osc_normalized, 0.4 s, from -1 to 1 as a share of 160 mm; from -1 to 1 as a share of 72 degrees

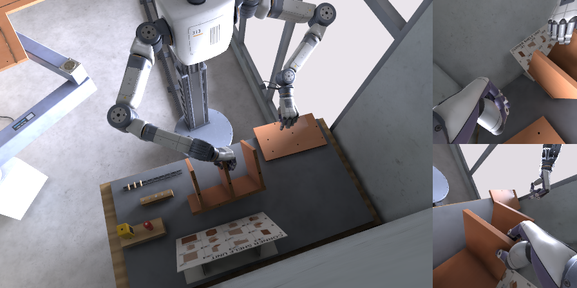R 597 -155 242, 36 -3 -93, -23 96 -12, 8, tips 22 36 123, 20 61 126, 5 56 125, -12 50 119, -28 54 109. L 551 163 244, 35 -21 -91, -88 27 -40, 0, tips 21 -44 80, 17 -48 125, 6 -44 74, -10 -40 66, -22 -39 60. Base. Camera 980 -393 1412, -38 20 -90, 46 89 0

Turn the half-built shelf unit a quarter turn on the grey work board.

[-0.343, -0.004, -0.101, 0.001, -0.099, -0.003, 1.00, 0.000, 0.000, 0.000, 0.000, 0.000, 0.000, 0.000, 0.000, 0.000, 0.000, 0.000, 0.000, 0.000, 0.000, 0.000, 0.000, 0.000, 0.000, 0.000, 0.000, 0.000, 1.00, 0.000, 0.000, 0.000, 0.000, 0.000, 0.000, 0.000, 0.000, 0.000, 0.000, 0.000, 0.000, 0.000, 0.000, 0.000, 0.000, 0.000, 0.000]
